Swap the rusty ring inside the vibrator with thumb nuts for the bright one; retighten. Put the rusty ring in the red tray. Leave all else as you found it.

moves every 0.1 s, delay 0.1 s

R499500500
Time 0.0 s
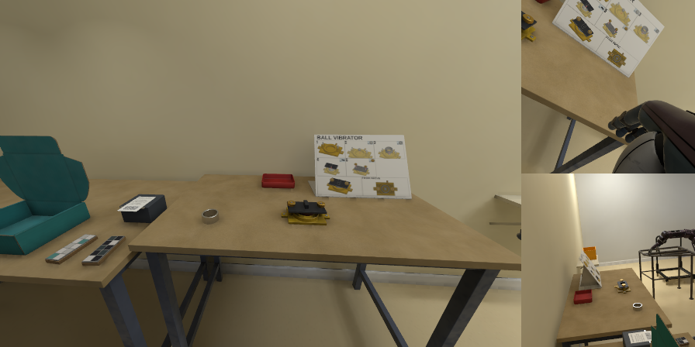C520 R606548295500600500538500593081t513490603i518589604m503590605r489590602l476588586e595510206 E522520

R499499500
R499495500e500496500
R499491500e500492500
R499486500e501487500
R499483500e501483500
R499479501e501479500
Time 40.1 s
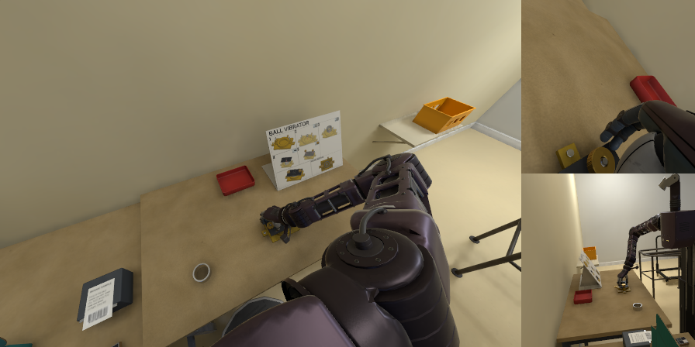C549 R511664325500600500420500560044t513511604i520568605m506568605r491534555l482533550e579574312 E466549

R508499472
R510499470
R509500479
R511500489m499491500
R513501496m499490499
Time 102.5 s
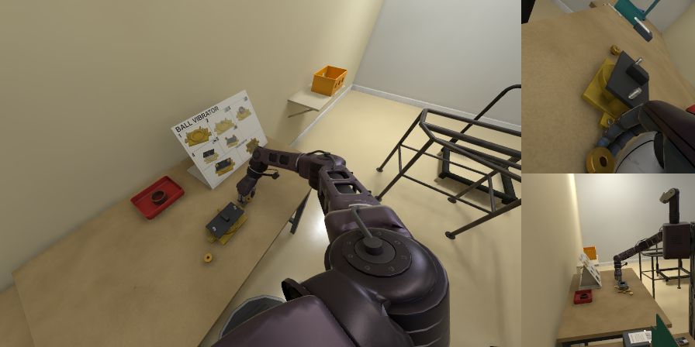C549 R489655350500600500429500430023t513520605i520556606m505556606r491534555l482533550e544585324 E466549

Rt500505499i500498499m500498499
Rt501511497i499496499m500497498r500500498l500500498
Rt501514496i499495498m500496497
Rt501510497i499496499m500496498r500500497l501500498
Rt501510498i499494499m500494498l501501498
Ri499493499r500500498
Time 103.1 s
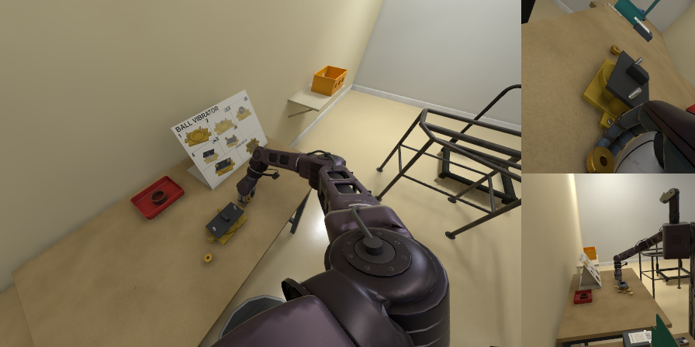C549 R489655350500600500429500430021t513522604i520556605m505556605r491534553l482533548e544585324 E466549

Rt501511498r500500498l500500498
Rr500500498l500500498
R500493499t501512497r500500498
R500483499t501513497r500500498l500500498
R499470498r500501498
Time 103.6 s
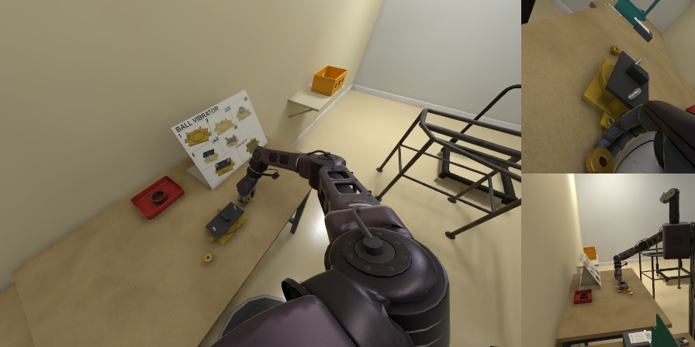C549 R489653350500600500429500430021t513521605i520555606m505555605r492534550l482534545e546583325 E466549

R498460498r500501498l500501498
R494458491i499493498m500494498
R487462481r500501499e512482503
R481474472t501515496i499492498m500493498r500501499
R478487468
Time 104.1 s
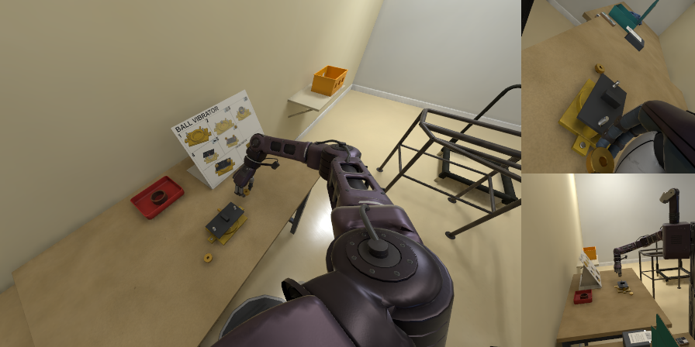C549 R485636345500600501429501430021t513522605i520555606m506555605r492535548l482535543e552576326 E466549

R479496471
R483499476m499493497
R489500484
R495500492
hold
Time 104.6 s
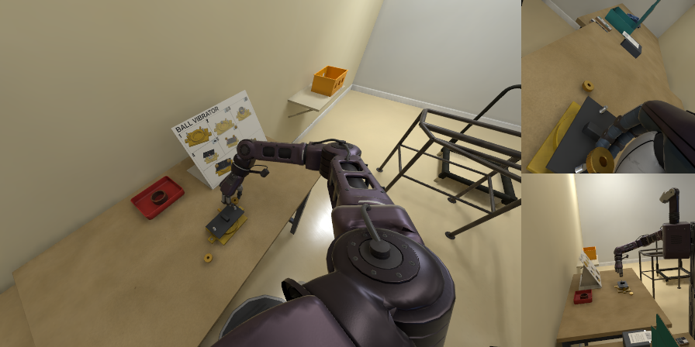C549 R477634335500600500429500430021t513522605i520555606m505555605r492536547l482535543e551577326 E466549

hold
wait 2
R499500499
R499503500
R499505500
R499506499
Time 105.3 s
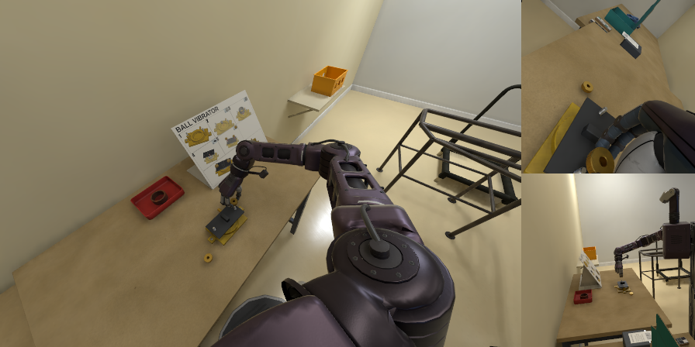C549 R477635334500600500429500430021t513522605i520555606m505554605r492536547l482535543e550577326 E466549

R499505498
R500505498
R500505499
R500506499
R499505499
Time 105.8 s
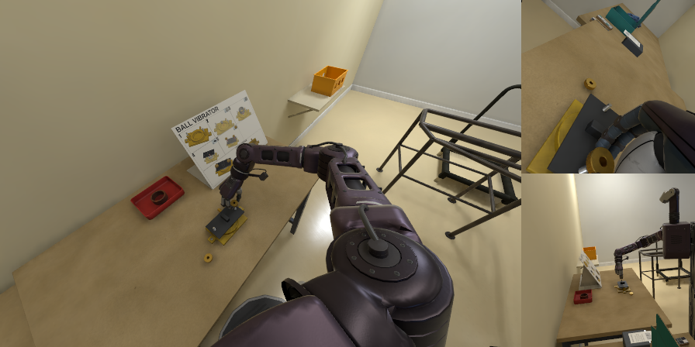C549 R477638334500600500429500430021t513522605i520555606m505554605r492536547l482535543e549579326 E466549

R499503499
R500502499
R500502499
R500503499
R500504499
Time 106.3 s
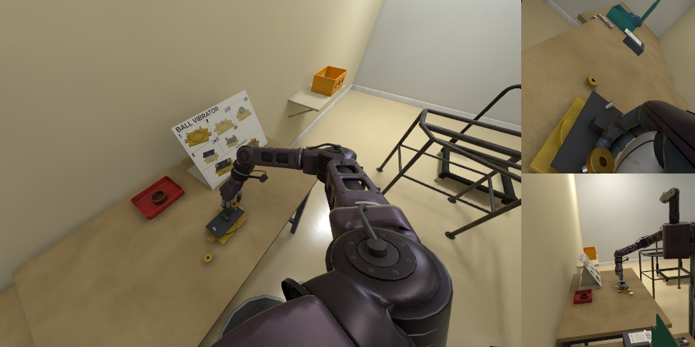C549 R477640334500600500429500430021t513522605i520555606m505554605r492536547l482535543e549580326 E466549

R500505499
R500505499
R499505499
R499505499
hold
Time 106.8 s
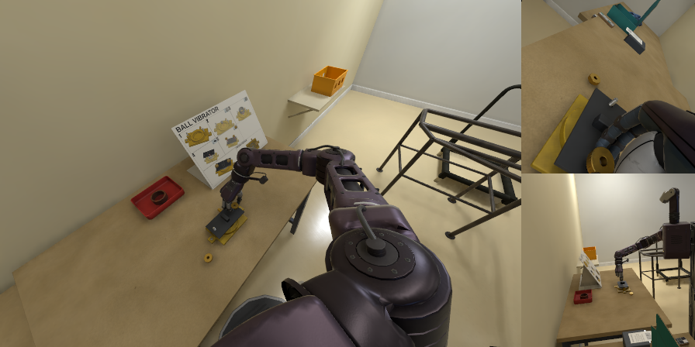C549 R477643334500600500429500430021t513522605i520555606m505555605r492536547l482535543e548581325 E466549

R500501499
hold
hold
R500500500500518500500e513495499
R500500500500535500500
R500499500500545500500
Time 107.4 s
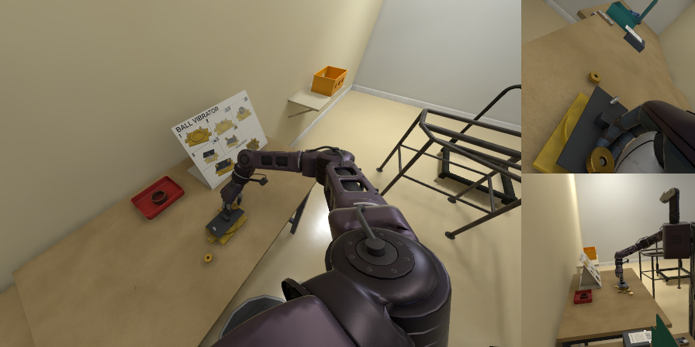C549 R477643334500600500419500441021t513522605i520556606m505555605r492536547l482535543e553580324 E466549

R500500500500546500500
R500500500500545500500
R500500499500543501500t500511497i499493498m500495499
R499499499500529501500t500504499i500497499m500498499
R499499499500513501500t500499500i500501500m500501500
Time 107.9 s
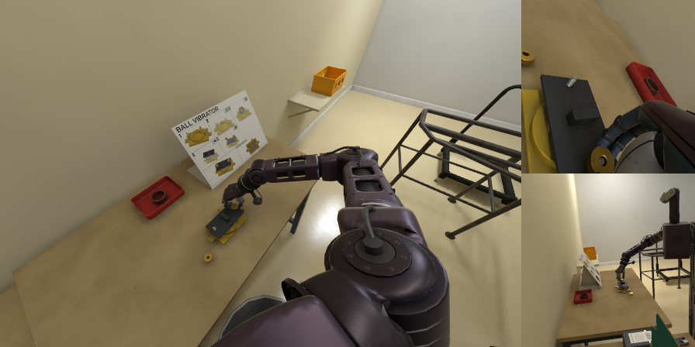C549 R477643334500600500401500511021t512522605i520555606m505555606r492536547l482535543e562579321 E466549

Rt501497500i500503500m500503500
Rt501496500i499505500m500505500
Rt501488500i499514500m500512500r500499503l500499502
Rt500491500i499511500m500510500l500498504
Rt500494500i500506500r500497504l501498505
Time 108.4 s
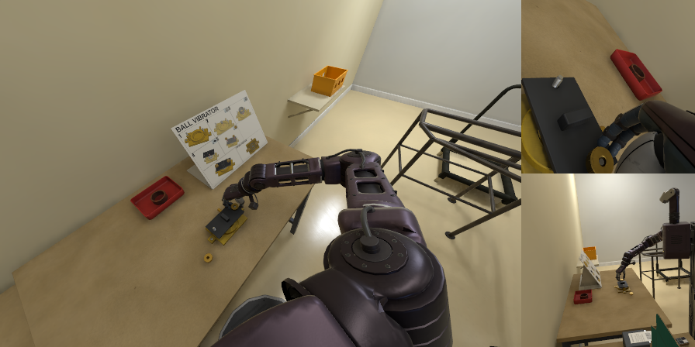C549 R477643334500600500401500517038t513514605i520565606m505564606r492535549l482534544e562579321 E466549

Rt500499500r500499505l500500502
Rl500500501
Rl500500501
Rr500500502
hold
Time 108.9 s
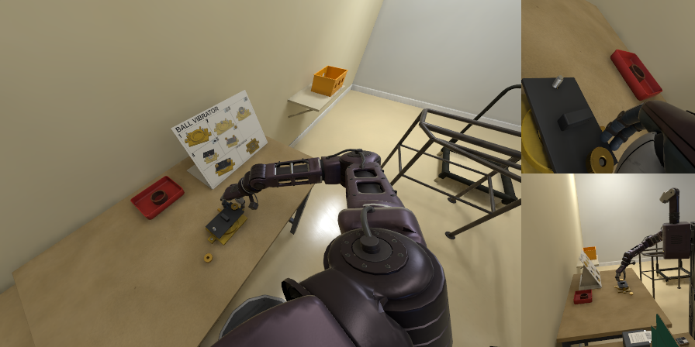C549 R477643334500600500401500517045t513511605i520568606m505568606r492534555l482533548e562579321 E466549

Rl500500501
Rl500500501
Rl500500502
R506500502
R518500509
R526501512
R524500510
R519501503i499494500
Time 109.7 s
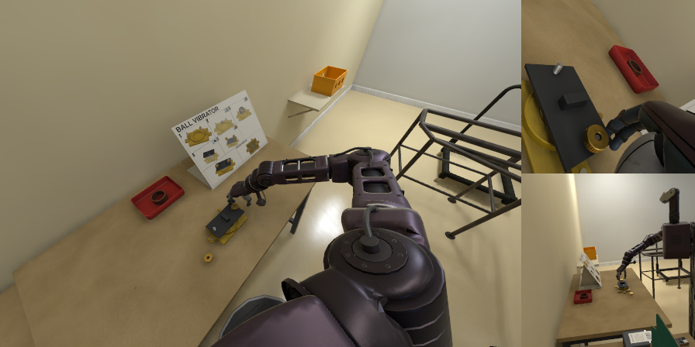C549 R485643338500600500401500517048t513511605i520575606m505568606r492533555l482533550e568576319 E466549

R513500495i500490500
R508500488i500493499
R502500482
R496500477i501499499
R490500475i502502500
